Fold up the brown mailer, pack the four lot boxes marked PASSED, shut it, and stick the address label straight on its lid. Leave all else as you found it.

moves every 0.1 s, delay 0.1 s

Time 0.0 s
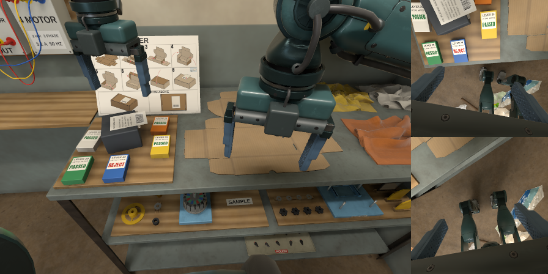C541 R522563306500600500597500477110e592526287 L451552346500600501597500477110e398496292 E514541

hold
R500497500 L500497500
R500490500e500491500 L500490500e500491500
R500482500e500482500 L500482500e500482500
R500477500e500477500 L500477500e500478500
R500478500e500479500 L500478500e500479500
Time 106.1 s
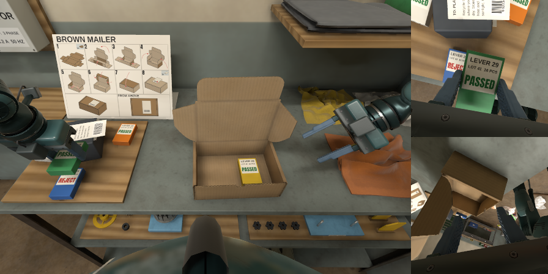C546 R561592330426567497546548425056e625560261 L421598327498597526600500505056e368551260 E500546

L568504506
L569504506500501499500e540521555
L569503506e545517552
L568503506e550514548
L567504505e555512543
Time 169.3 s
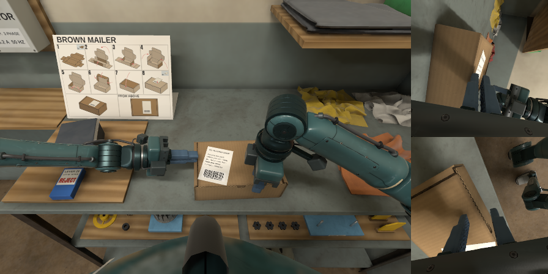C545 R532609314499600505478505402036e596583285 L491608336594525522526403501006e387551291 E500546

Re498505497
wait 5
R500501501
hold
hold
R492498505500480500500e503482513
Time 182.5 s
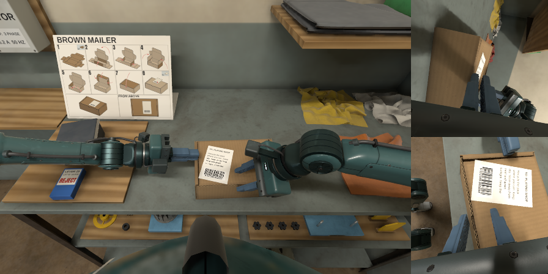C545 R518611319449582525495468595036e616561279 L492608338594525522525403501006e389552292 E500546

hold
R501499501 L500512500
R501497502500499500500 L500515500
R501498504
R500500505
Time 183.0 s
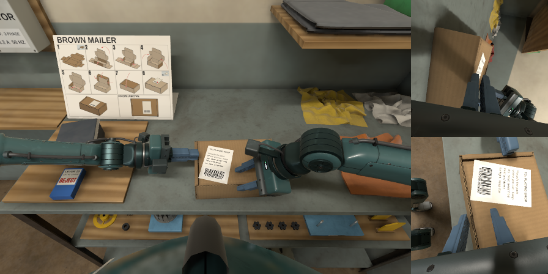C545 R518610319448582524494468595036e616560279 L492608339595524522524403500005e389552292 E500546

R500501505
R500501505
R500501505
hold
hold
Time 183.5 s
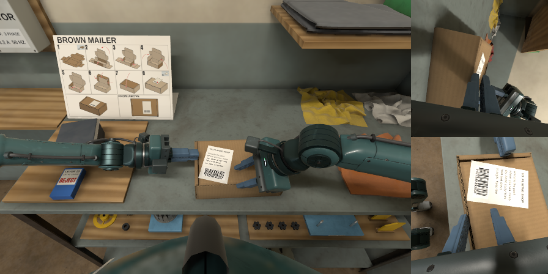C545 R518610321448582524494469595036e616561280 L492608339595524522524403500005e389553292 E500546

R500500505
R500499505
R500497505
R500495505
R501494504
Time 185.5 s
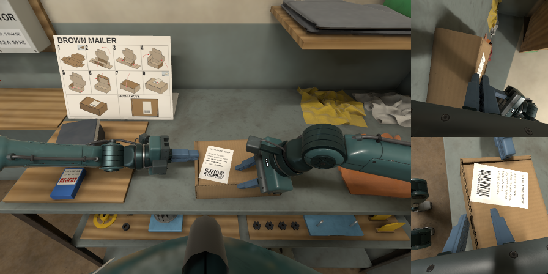C545 R519610319449582525494468595036e616561279 L492609339595522521522402500003e389554292 E500546

R500505505
R500502507
R500501508
R500501508
R500501508
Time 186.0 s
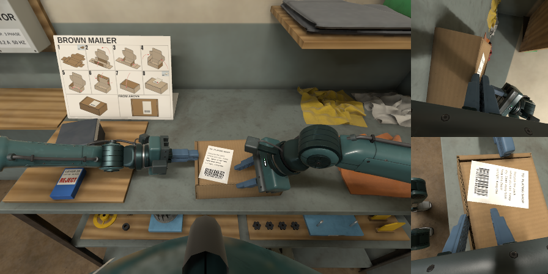C545 R518611321448582524494469595036e615561280 L492609339595521521522402500003e389554292 E500546

R500501509
R500500509
R501498509
R501496509
R500496508
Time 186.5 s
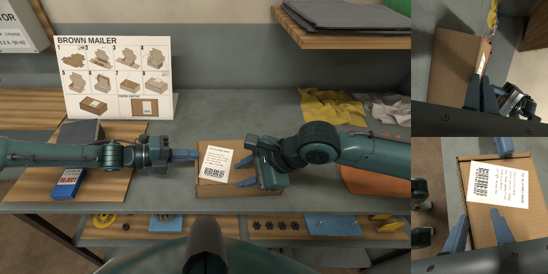C545 R518610322449583523494470595037e615561281 L492609339595521521522402500003e389554292 E500546

hold
R500499507
hold
hold
R500497507
R500495507
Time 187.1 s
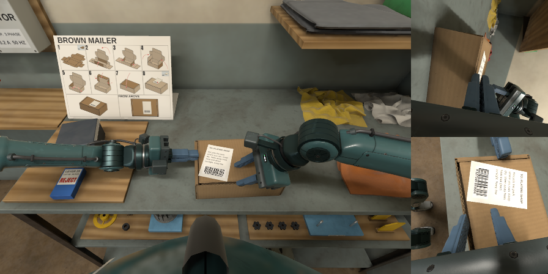C545 R518609322449583523494470595037e615560281 L492609339595521521522402500003e389554292 E500546

R500493506
R500493506
R500494506
R500494506
R500495506
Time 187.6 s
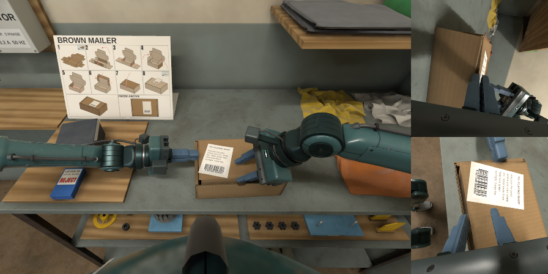C545 R518605323449583523494469595036e615559282 L492609339595521521522402500003e389554292 E500546

R500496506
hold
hold
hold
R501498505 L500524500498499507509
R501497504
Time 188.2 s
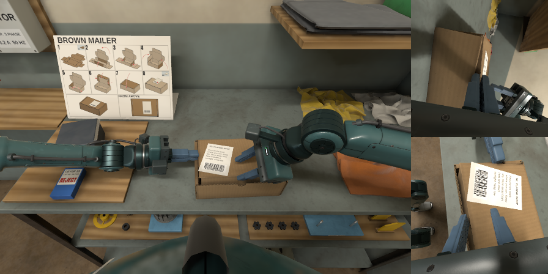C545 R518604323449583523494469595036e615558282 L492609339595521521522402500003e389554292 E500546

R501498502
R501500499 L500524500
R501501497 L500514501
R500500497499500500500 L500504501498498506500
R498495508495500499500 L499497500
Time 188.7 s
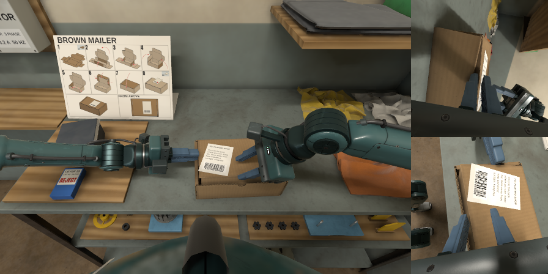C545 R518603321449582524494469595036e616558281 L492608338595523522524403500010e388552292 E500546

R496490521491500499500e488491519 L497491499498500502500
R495496531487500499500 L494492493494505494500
R495504535486500499500 L491495486489509487500
R495510533490500500500 L492499479488509485500
R497512528 L496500474490508487500
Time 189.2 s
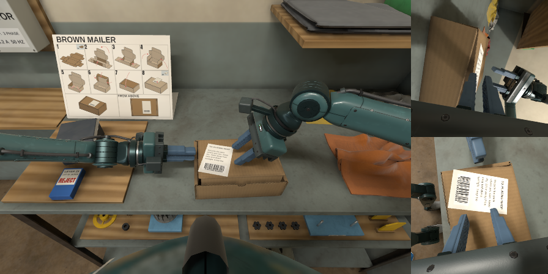C546 R516601335450586508494488599036e606557292 L489604334598515512514402510012e388550291 E500546

R499509516 L501501472494505493500
L505501475
R500501500500500500500 L504500484
hold
hold
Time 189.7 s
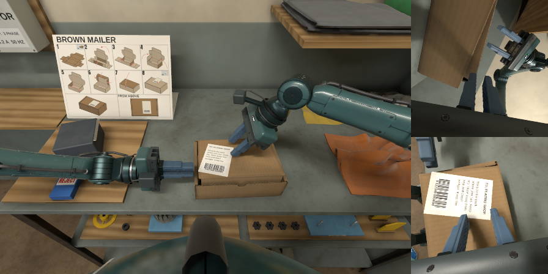C545 R516604340450586506494489599036e604558293 L490604322600507505506402517012e386553288 E500546

hold
hold
L500501500
R501500500 L500502500
hold
hold
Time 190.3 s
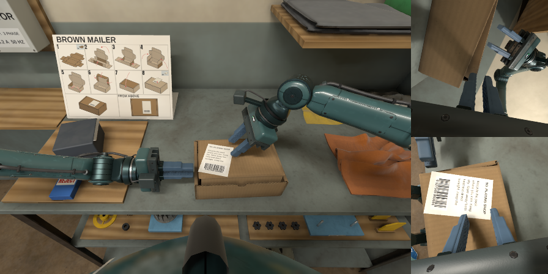C545 R516604340450586506494489599036e604558293 L490605322600507505506402517012e386553288 E500546

hold
R499503500 L502502500
R499505501 L503503501
R499504501 L505502501
L507501501
R500501500 L507501500
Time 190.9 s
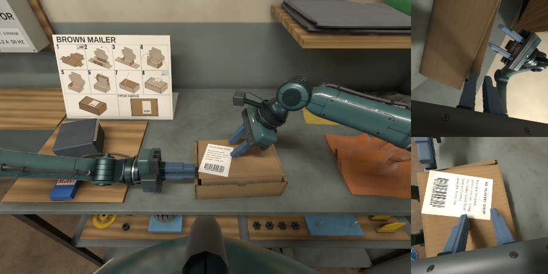C546 R515606341450586506494489599036e603558293 L491606322600507505506402517012e387554290 E500546

L505501501
L503500501
hold
hold
L501500500500500500488
hold
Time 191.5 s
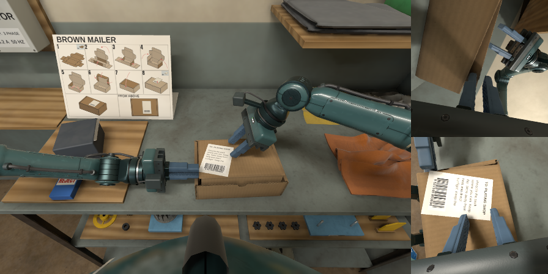C545 R515606341450586506494489599036e603559293 L493606323600507505506402517012e388554290 E500546

hold
hold
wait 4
L501499500
L501498500
L501496500
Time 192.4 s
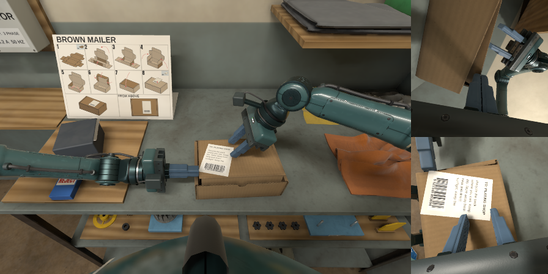C545 R516606341450586506494489599036e603559293 L493606323600507505506402517000e388554290 E500546

L502495500
L502495501
L502496501
hold
hold
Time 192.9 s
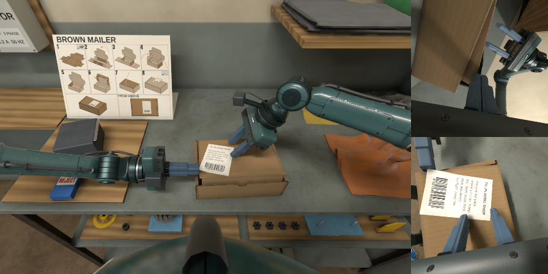C545 R516606341450586506494489599036e603558293 L493604323600507505506402517000e388553290 E500546

hold
L501498500
L501496500
L503496501
L504497502
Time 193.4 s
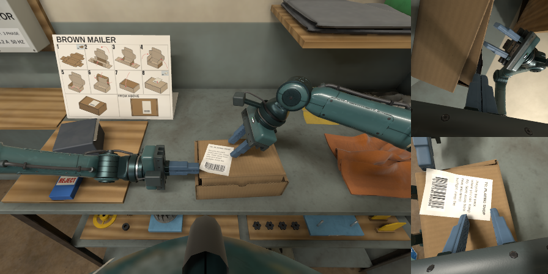C545 R516606341450586506494490599036e603559293 L493603323600507505506402517000e387553290 E500546

L505498502
L505498503
L505497503
L504497503
L502498503
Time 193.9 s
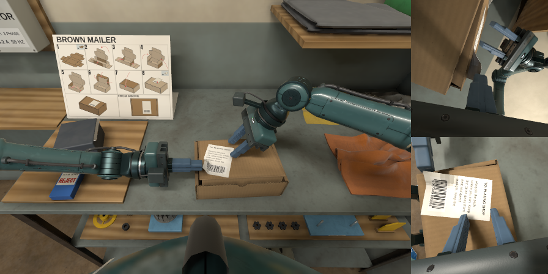C545 R515606341450586506494489599036e603559294 L496601324600507504506402517000e389552291 E500546

hold
hold
hold
L500502500500500500512
L499503500
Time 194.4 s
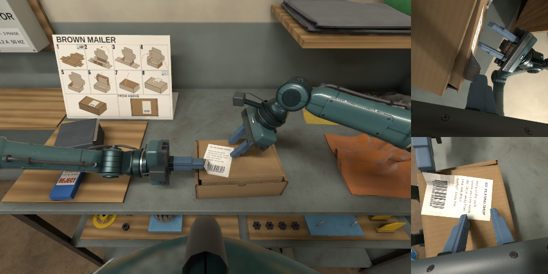C545 R515606341450586506494489599036e603559293 L496600324600507505506402517000e389552291 E500546

L500503501501502503500
L501502501501505507500
L502502500502507512500e512471514
L502502500502509515500
L502502501502510516500
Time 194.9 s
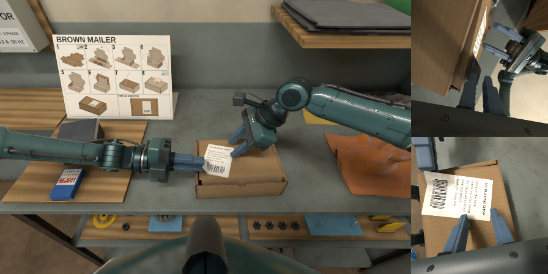C546 R516606341450586506494489599036e603559293 L496602325598520497520403514012e394541297 E500546

L502503501503509516500
L502503501503509517500
L501503501503510517500
L501502501502510516500
L501503500502509514500
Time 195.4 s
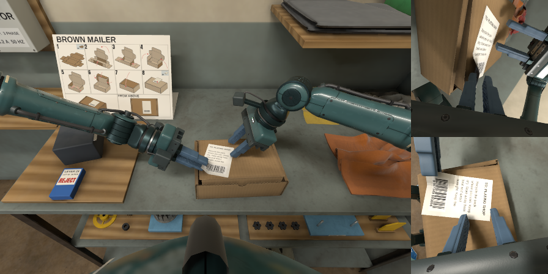C545 R515606341450586506494489599036e603558293 L497603325585549482550414503012e408522303 E500546

L501502500502507512500
L501502500502506510500
L501501501501503506500
hold
L500500500500500500500
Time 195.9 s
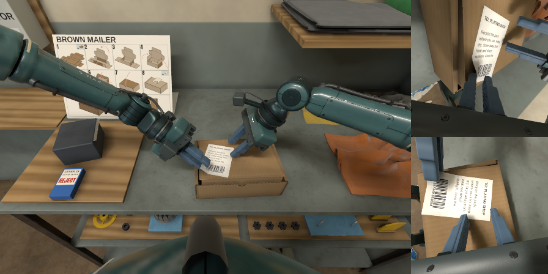C545 R515606341450586506494489599036e603558293 L498604326573564476565424495012e418515305 E500546

hold
hold
hold
L500500499
L500499499
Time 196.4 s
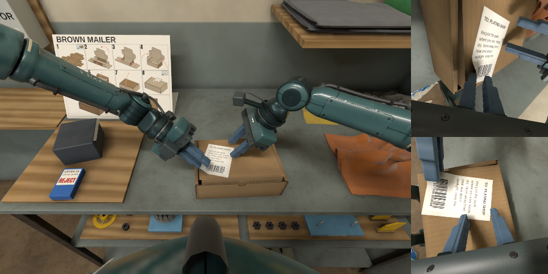C545 R515606341450586506494489599036e603559293 L498604326573564476565424495012e418515305 E500546

hold
hold
hold
L499501500500500500488
L499502500
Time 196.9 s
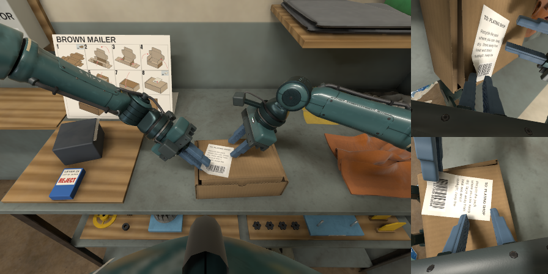C545 R515606341450586506494489599036e603559293 L498604325573564476564424495012e418515305 E500546

hold
hold
hold
R500502500
R500503500 Le498502500
